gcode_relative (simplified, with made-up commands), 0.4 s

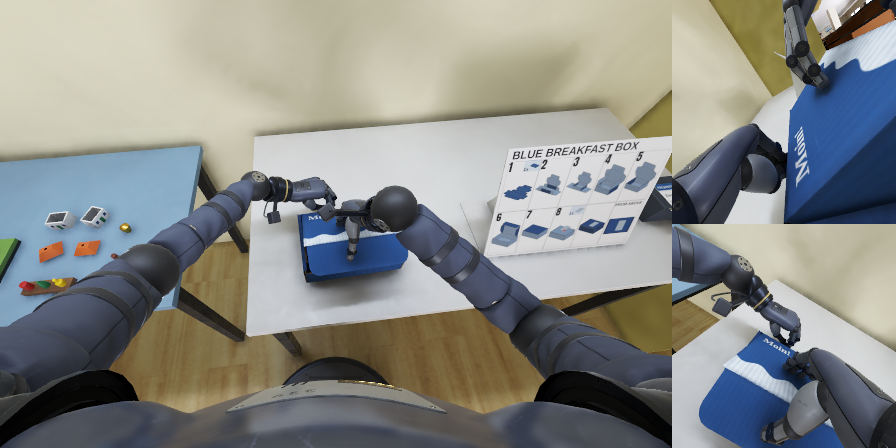R 434 -22 154, -20 18 -96, 97 19 -17, 85, tips 15 -3 124, 21 97 125, 4 97 125, -13 97 122, -27 98 106. L 580 21 53, 1 -43 -90, -31 86 -41, 0, tips 14 -48 122, 22 -51 126, 4 -49 124, -13 -51 122, -27 -52 110. Base. Head 0 58. Camera 119 0 725, 53 0 -85, 0 -100 0

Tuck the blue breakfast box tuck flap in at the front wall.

T1 G91 G1 X2.3 Y0.1 Z-3.4 A0.3 B-4.2 C0.0 S78.0
T1 M100 (thumb) -0.1 6.0 0.5
T1 M100 (index) 0.1 -2.7 0.5
T1 M100 (middle) -0.3 -1.1 0.3
T1 M100 (ring) 0.0 -2.4 0.0
T1 M100 (little) -0.1 -2.0 0.1
T2 M100 (thumb) -1.6 6.3 6.9
T2 M100 (index) 0.9 -4.2 3.1
T2 M100 (middle) -0.1 -2.0 1.9
